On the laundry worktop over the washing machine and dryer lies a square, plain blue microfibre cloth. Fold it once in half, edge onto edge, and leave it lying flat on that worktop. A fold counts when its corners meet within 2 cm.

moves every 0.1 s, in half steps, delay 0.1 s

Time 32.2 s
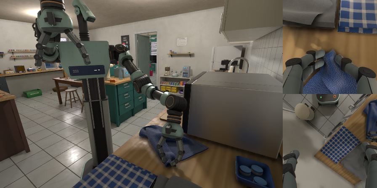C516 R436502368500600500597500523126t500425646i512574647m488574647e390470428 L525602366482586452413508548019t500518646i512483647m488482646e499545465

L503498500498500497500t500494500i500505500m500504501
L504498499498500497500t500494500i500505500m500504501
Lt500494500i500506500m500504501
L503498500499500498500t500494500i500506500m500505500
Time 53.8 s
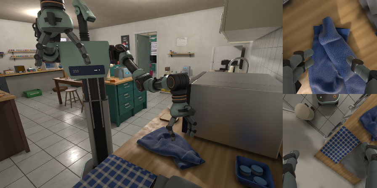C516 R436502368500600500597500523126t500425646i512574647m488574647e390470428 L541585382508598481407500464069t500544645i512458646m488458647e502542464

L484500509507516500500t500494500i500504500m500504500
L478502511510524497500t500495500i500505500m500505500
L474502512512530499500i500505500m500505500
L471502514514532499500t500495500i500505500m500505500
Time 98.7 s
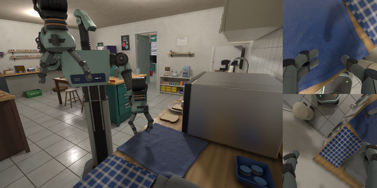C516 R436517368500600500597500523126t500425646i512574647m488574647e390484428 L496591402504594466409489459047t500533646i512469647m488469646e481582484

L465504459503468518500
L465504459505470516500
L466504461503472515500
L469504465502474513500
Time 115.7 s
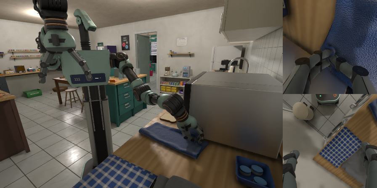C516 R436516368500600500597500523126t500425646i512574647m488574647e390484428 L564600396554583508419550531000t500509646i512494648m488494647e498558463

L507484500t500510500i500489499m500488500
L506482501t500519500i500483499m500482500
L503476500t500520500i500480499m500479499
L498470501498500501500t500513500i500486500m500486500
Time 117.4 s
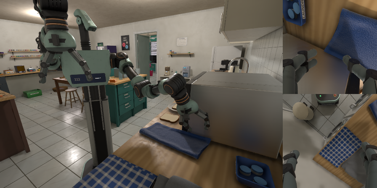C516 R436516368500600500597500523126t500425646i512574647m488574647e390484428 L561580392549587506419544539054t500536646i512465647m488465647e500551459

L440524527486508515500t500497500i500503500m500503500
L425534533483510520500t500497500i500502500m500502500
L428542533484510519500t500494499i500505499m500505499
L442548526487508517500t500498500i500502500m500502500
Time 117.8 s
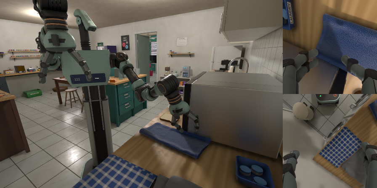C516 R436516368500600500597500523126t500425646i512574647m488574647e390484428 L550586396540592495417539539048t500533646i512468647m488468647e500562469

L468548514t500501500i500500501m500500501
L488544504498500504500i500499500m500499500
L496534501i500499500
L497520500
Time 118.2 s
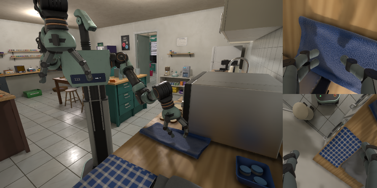C516 R436516368500600500597500523126t500425646i512574647m488574647e390484428 L542597399533594489415534540045t500531645i512469647m488469647e499569478

L494508495500502500500
L488500487498504501500
L485496479498506501500
L485496476497506500500
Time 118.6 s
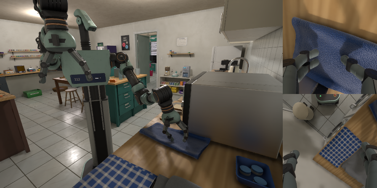C516 R436516368500600500597500523126t500425646i512574647m488574647e390484428 L541599397532594488416534542045t500532645i512469647m488469646e498569476

L485498476497506500500
L485498476496506501500
L485496479497504502500t500501500
L488498484498504501500
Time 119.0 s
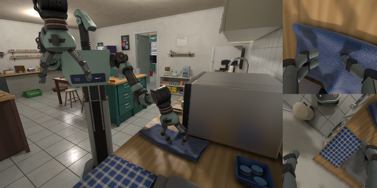C516 R436517368500600500597500523126t500425646i512574647m488574647e390484428 L538599392530594484417534545045t500532645i512469647m488469646e496568473

L493498490
hold
hold
hold
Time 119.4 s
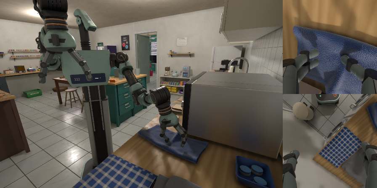C516 R436516368500600500597500523126t500425646i512574647m488574647e390484428 L537599390530594484418534546046t500532645i512469647m488469646e495568472

L498480504
L502462503
L528456501505508494500
L560466500512514489500
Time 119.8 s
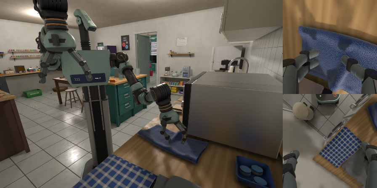C516 R436516368500600500597500523126t500425646i512574647m488574647e390484428 L539594390531594484419535548046t500532645i512469647m488469646e497566470

L588478502517520485500
L600492504520524483500
L597502503520524483500
L578508502517520485500
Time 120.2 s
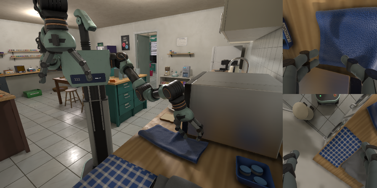C516 R436516368500600500597500523126t500425646i512574647m488574647e390484428 L557592390538592491431535563046t500532645i512469647m488469646e502559466

L546520501
L516532501502504496500
L500530503
L497520502
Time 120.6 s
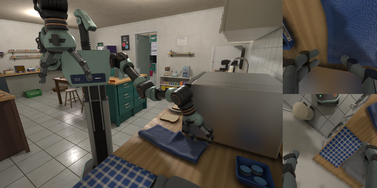C516 R436516368500600500597500523126t500425646i512574647m488574647e390484428 L567597389542590493437535570046t500532645i512469647m488469646e504553463

L498508494498504497500
L499500486496508495500
L500496480494510495500
L501494477494510495500
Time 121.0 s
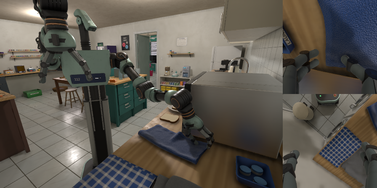C516 R436516368500600500597500523126t500425646i512574647m488574647e390484428 L567599387544589489441538572046t500532645i512469647m488469646e503554463

L501496477494512495500
L501496477494512495500t500499500
L500496480494510495500
L500496483494508495500
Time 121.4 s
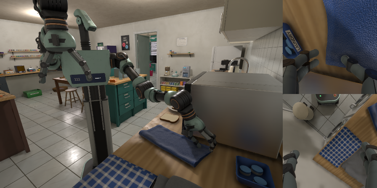C516 R436516368500600500597500523126t500425646i512574647m488574647e390484428 L568599381546587481449543574046t500532645i512469647m488469646e502553462

L500496490
hold
hold
hold
L498480504t500500501
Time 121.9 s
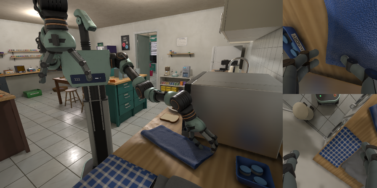C516 R436516368500600500597500523126t500425646i512574647m488574647e390484428 L568598379547586479451545575045t500532645i512469647m488469646e502553462

L498462504
L497438502
L497426502
L497430502t500500499
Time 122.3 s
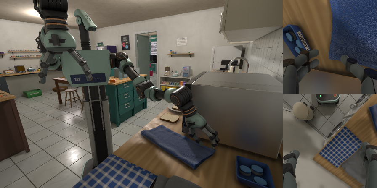C516 R436516368500600500597500523126t500425646i512574647m488574647e390484428 L568592380547586479451545575045t500532646i512469647m488469646e503552462

L498450504
L498472504
hold
hold
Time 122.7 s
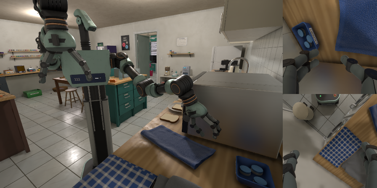C516 R436516368500600500597500523126t500425646i512574647m488574647e390484428 L568581380547586479451545575045t500532645i512469647m488469646e504550461

hold
L483486497t500509500i500491500m500491500
L468474494498502501500t500517500i500483500m500483500
L450462490496502501500t500524500i500476500m500476500
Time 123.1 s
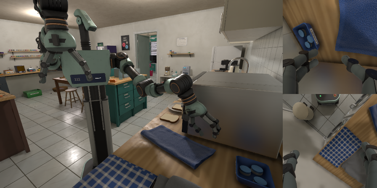C516 R436516368500600500597500523126t500425646i512574647m488574647e390484428 L566580379547586479451545575054t500536645i512465647m488465646e504550461

L438456486496502501500t500525500i500476500m500476500
L433450483496502501500t500527500i500475500m500475500
L435450483497500502500t500520500i500480500m500480500
L434448484495500504500t500508500i500488499
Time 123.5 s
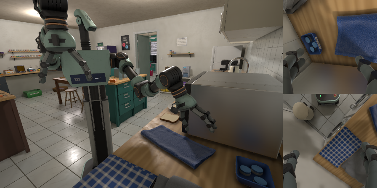C516 R436516368500600500597500523126t500425646i512574647m488574647e390484428 L552569375545586475451547574124t500572646i512430647m488431647e498551458

L434450484494502502500t500505499
L435452486496502501500t500502500m500499500
L438452486497502502500
L449460488497500502500
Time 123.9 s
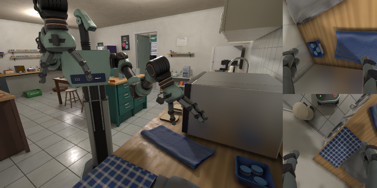C516 R436516368500600500597500523126t500425646i512574647m488574647e390484428 L540560372544585472452549573126t500576646i512426647m488426647e493551454

L461470491t500499500
L478482497
hold
hold
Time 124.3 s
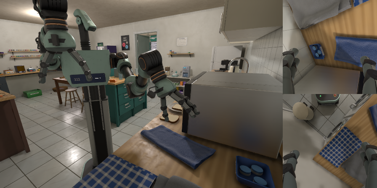C516 R436516368500600500597500523126t500425646i512574647m488574647e390484428 L533555370543585471451549572126t500575646i512426647m488426647e488549451

hold
hold
hold
hold
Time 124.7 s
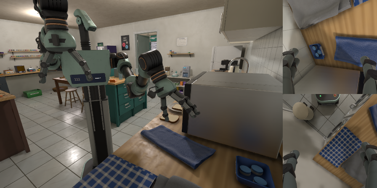C516 R436516368500600500597500523126t500425646i512574647m488574647e390484428 L533555370543585471451549572126t500575646i512426647m488426647e488549451

hold
hold
hold
hold
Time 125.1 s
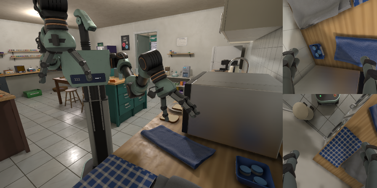C516 R436516368500600500597500523126t500425646i512574647m488574647e390484428 L533555370543585471451549572126t500575646i512426647m488426647e488549451

done
